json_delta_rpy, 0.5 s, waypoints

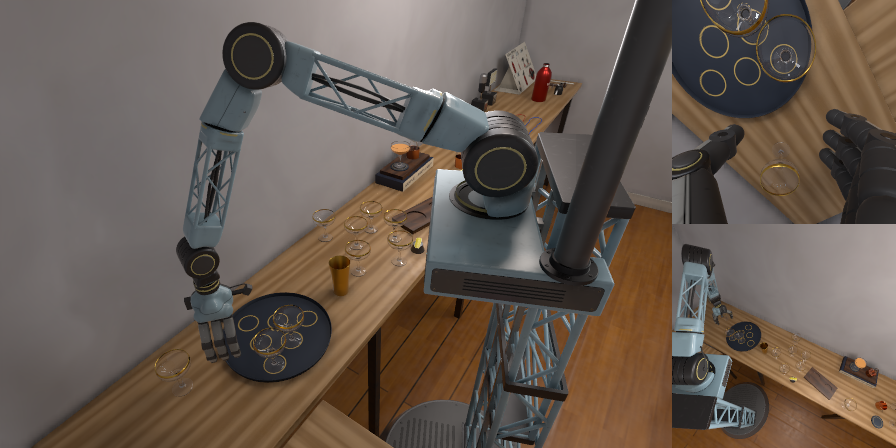R 689 164 186, -1 -1 -100, -45 89 0, 108, tips 0 -67 176, 30 64 178, 0 65 178, -30 64 178. Camera 172 817 1072, 22 -79 -58, -97 -24 -5

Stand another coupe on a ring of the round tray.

{"arm": {"position": {"x": 138.2, "y": 70.5, "z": -37.0}, "rotation": {"roll": 0.3, "pitch": -0.2, "yaw": -17.5}, "thumb": {"thumb_x": 0.0, "thumb_y": -0.4, "thumb_z": -0.4}, "index": {"index_x": 0.0, "index_y": 0.4, "index_z": 0.0}, "middle": {"middle_x": 0.0, "middle_y": 0.7, "middle_z": -0.1}, "ring": {"ring_x": 0.0, "ring_y": 0.1, "ring_z": -0.1}}}
